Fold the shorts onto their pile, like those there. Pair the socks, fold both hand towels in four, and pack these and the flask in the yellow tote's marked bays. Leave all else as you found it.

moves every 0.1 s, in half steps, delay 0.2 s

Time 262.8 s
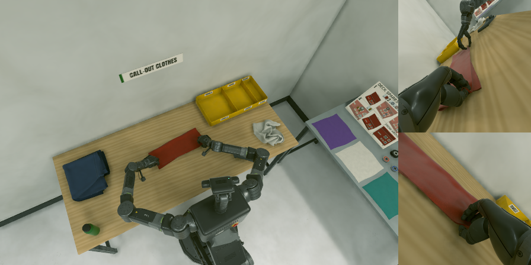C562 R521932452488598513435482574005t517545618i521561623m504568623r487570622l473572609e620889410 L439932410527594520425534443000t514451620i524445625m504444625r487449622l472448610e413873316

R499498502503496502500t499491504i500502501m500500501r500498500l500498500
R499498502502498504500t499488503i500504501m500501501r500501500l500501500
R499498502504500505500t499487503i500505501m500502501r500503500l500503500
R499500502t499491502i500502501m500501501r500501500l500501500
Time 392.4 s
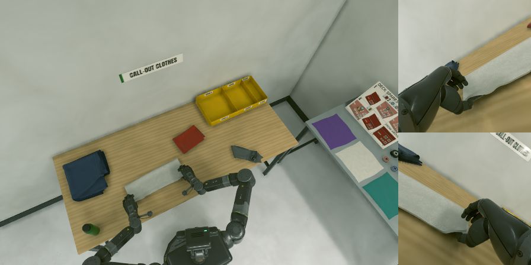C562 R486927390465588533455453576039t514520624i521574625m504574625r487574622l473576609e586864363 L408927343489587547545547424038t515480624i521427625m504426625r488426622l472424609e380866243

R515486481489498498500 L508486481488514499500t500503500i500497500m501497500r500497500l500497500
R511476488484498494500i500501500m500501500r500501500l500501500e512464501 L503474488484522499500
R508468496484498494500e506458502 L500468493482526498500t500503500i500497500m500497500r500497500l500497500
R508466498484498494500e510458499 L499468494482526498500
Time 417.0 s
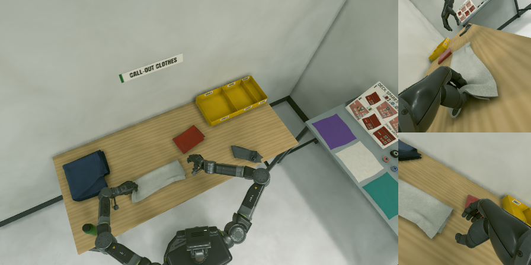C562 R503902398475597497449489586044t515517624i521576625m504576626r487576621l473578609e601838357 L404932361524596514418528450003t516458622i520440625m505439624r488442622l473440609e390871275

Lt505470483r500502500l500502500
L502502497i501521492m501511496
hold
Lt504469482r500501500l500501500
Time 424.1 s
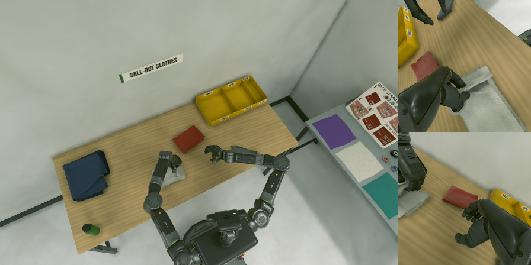C562 R533902416475597497448489585044t515517624i521576625m504576626r487576621l473578609e632838376 L474919399469594483418465455002t515459623i517442624m504442624r488447622l472445609e453850325

L511528502498502506500
L509522501498502506500
hold
L501502498
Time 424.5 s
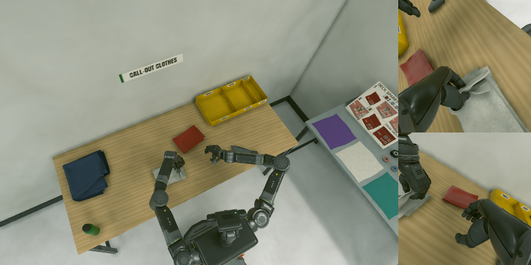C562 R533902416475597497448489585044t515517624i521576625m504576626r487576621l473578609e632838376 L476926400464592481419460457002t515459623i517442624m504442624r488447622l472445609e459854328

hold
hold
hold
L498498496504500491500
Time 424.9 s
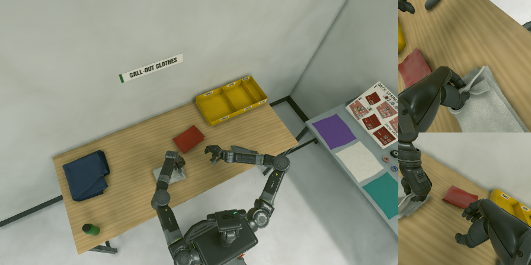C562 R533902416475597497448489585044t515517624i521576625m504576626r487576621l473578609e632838376 L477926400464591481419459457002t515459623i517442624m504442624r488447622l472445609e460855328

L496498495509500482500
L493500493512500479500
L496500492511500481500
L499500494506498487500
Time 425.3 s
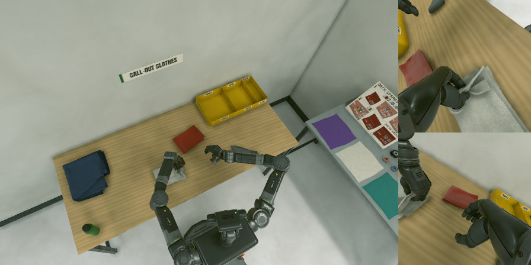C562 R533902416475597497448489585044t515517624i521576625m504576626r487576621l473578609e632838376 L476926400471595485417468455002t515459623i517442624m504442624r488447622l472445609e454856325

L499498497
L501498498501500498500
hold
hold
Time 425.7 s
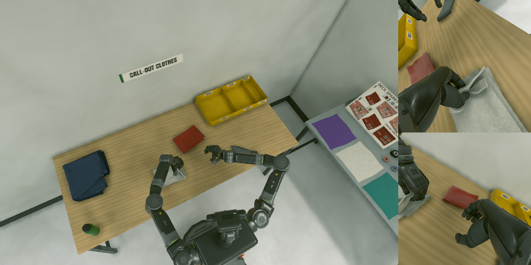C562 R533902416475597497448489585044t515517624i521576625m504576626r487576621l473578609e632838376 L476927400479597488415476454002t515459623i517442624m504442624r488447622l472445609e451857323

Lt505467482
Lt504473487i503516494m500508497
Lt503478490i503514495m500506497
Lt502482492i503512496m500506498r500499500l500499500
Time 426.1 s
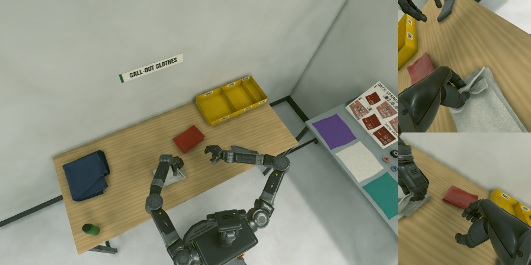C562 R533902416475597497448489585044t515517624i521576625m504576626r487576621l473578609e632838376 L476927400479597489414476454002t515459623i517442625m504442625r488447622l472445609e451857323

Lt501492497i502507498m500503499r500497500l500497500
Lt499505501i502499500m500498500r500493500l500494500
Lt499505501i501500500m501500500r500495500
L501496498t498510501i500496500m501496500r500493500l500493500
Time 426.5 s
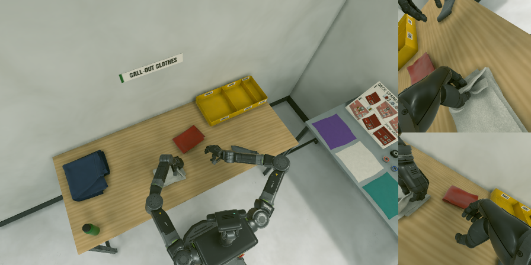C562 R533902416475597497448489585044t515517624i521576625m504576626r487576621l473578609e632838376 L476927400479597489415476454006t516461624i521441625m503441625r488443622l472442609e451857323

L503496499t499506501i500499500m500499500r500498500l500498500
L504496501t499509500i500494500m500494500r500494500l500494500e508494506
L504496501t500501500i500499500m500499500r500499500l500499500
L504496501t500503500i500495500m500495500r500495500l500494500
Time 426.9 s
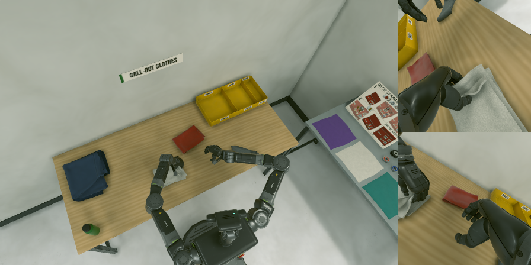C562 R533902416475597497448489585044t515517624i521576625m504576626r487576621l473578609e632838376 L477927400479597489414476454018t515471625i521438625m504437625r488437622l472436609e452857323

L504496498t500499500i500499500m500499500r500498500l500498500
L504496498t500504500i500495500m500495500r500494500l500494500
Lt500501500i500499500m500499500r500499500l500499500
L501498498t500506500i500495500m500495500r500495500l500495500
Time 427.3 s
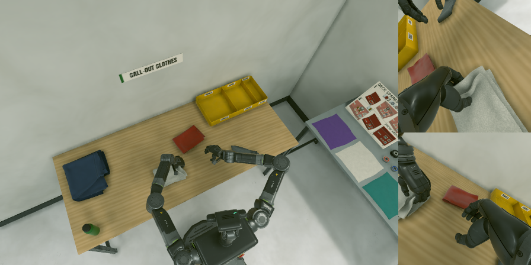C562 R533902416475597497448489585044t515517624i521576625m504576626r487576621l473578609e632838376 L478926401479597489414476454026t515474625i521433625m504432625r488432622l472430609e452856324

L501498498t501500500i500499500m500499500r500500499l500500499
L503496499t500505500i500495500m500495500r500495500l500495500
L503496499t500501500i500499500m500499500r500499500l500499500
L503496499t500506500i500495500m500495500r500494500l500494500
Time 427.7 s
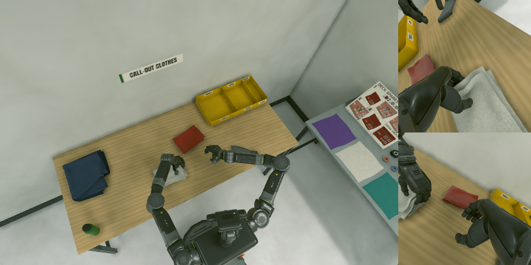C562 R533902416475597497448489585044t515517624i521576625m504576626r487576621l473578609e632838376 L479926401479597489415476454032t515476625i521430625m504430625r488429621l472428609e453856324

L506496499t500501500i499500500m500499500r500499500l501500500
L507496500t500505500i500495500m500495500r500495500l500495500
L508494503
L506494502
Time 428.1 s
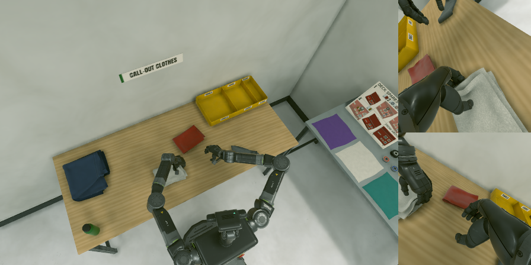C562 R533902416475597497448489585044t515517624i521576625m504576626r487576621l473578609e632838376 L480926402479597489415476454039t515480625i521426625m504426625r488425622l473424609e454856325

hold
L499498497
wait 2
L501492498501500498500t500501500i500499500m500499500r500499500l500499500
L504484501502498497500i500501500m500501500r500501500l501500500
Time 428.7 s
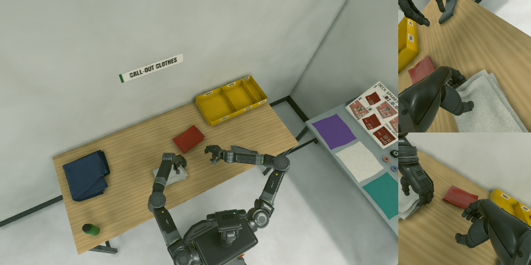C562 R533902416475597497448489585044t515517624i521576625m504576626r487576621l473578609e632838376 L481925402479597489414476454045t515483625i521423625m504423625r488422622l472420609e454856325

L508472503504496493500t500502500i500498500m500498500r500498500l500498500
L511464502507494490500
L514458504505494489500
L514458507504494491500
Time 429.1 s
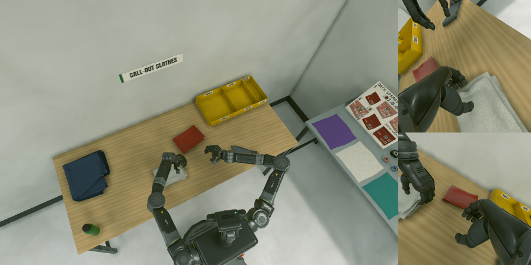C562 R533902416475597497448489585044t515517624i521576625m504576626r487576621l473578609e632838376 L483920403485598491415482451049t515485625i521421625m504421625r488421622l472418609e452855324

L515458510504494493500
L512460511504494493500e505480503
L509464511503496495500
L507474507502496497500
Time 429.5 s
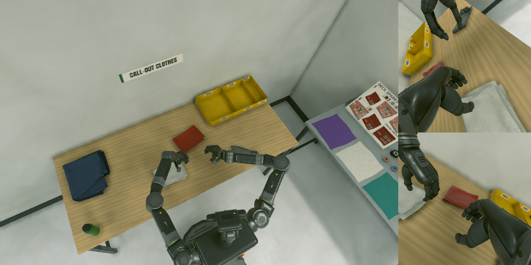C562 R533902416475597497448489585044t515517624i521576625m504576626r487576621l473578609e632838376 L486912406490599493416488447049t515485625i521421625m504421625r488420622l472418609e452851324

L505486503
L500492500
hold
hold
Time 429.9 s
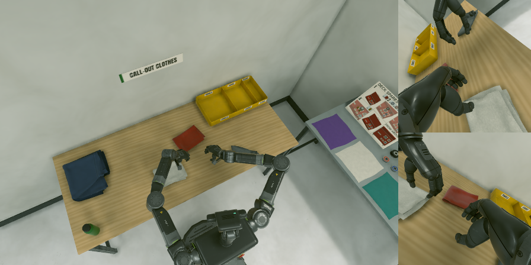C562 R533902416475597497448489585044t515517624i521576625m504576626r487576621l473578609e632838376 L487909407491599494417489445049t515485625i521421625m504421625r488420622l472418609e453850324

L488498489502502497500t500501500
L475498483503502495500i500499500m500499500r500499500l500499500
L461498476506502492500
L453500473507504490500t501502500i500499500m500499500r500499500l500499500
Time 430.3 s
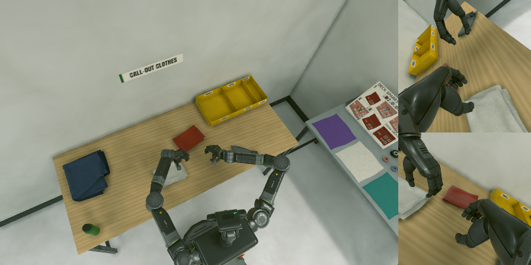C562 R533902416475597497448489585044t515517624i521576625m504576626r487576621l473578609e632838376 L484909406494600496416492446051t514486625i521420625m504420625r487420622l472418609e450850323

L446502469508504488500r500499500
L441502466506506487500i500499500m500499500r500499500l500499500e453516462
L438502466506506487500t500501500r500499500e458516462
L438504466506506487500t500501500i500498500m500499500r500498500l500498500e462520460
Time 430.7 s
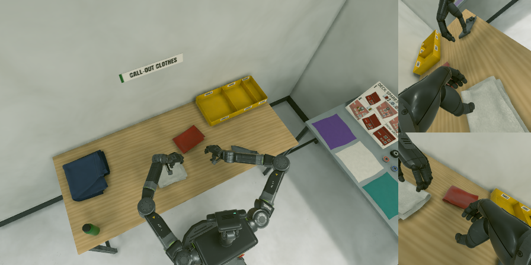C562 R533902416475597497448489585044t515517624i521576625m504576626r487576621l473578609e632838376 L472910400502600501414502449053t515487625i521419625m504419625r487419622l472417609e439853315

L438506466508504488500m500499500r500499500e463524461
L441506466508504488500i500499500e468522465
L441508466505504489500
L438508466
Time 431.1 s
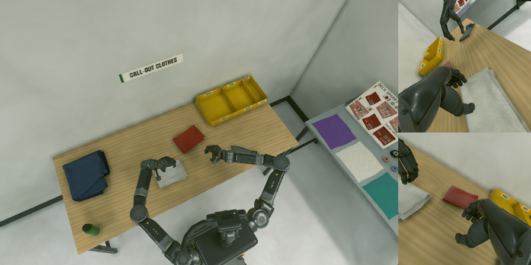C562 R533902416475597497448489585044t515517624i521576625m504576626r487576621l473578609e632838376 L461911394510599506413511452055t515488625i521418625m504418625r487418622l472415609e431858306

L435514464501502498500
L433518463
L441524466
L451530472e493512486
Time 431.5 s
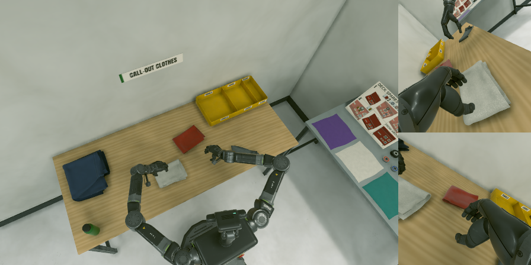C562 R533902416475597497448489585044t515517624i521576625m504576626r487576621l473578609e632838376 L446915386513599507413515454055t515488625i521418625m504418625r487418622l472415609e427861299

L471534483e499512497
L488534492e504516501
L499536497e508518506
L501532498
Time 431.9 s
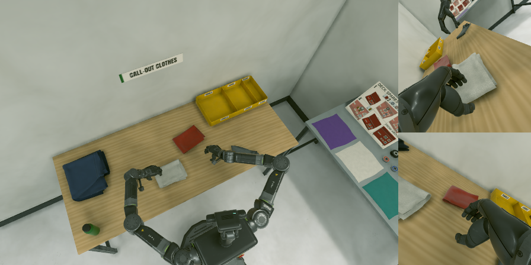C562 R533902416475597497448489585044t515517624i521576625m504576626r487576621l473578609e632838376 L441921383513599507413515454055t515488625i521418625m504418625r487418622l472415609e426864297

L501516498
hold
L499498497
hold
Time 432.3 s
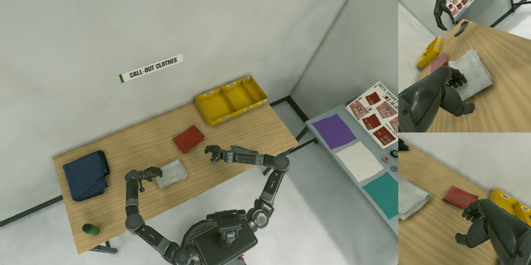C562 R533902416475597497448489585044t515517624i521576625m504576626r487576621l473578609e632838376 L441926383513599507413514454055t515488625i521418625m504418625r487418622l472415609e427867298

hold
L501502498
L501506498
L501510498
L501514498
L501516498
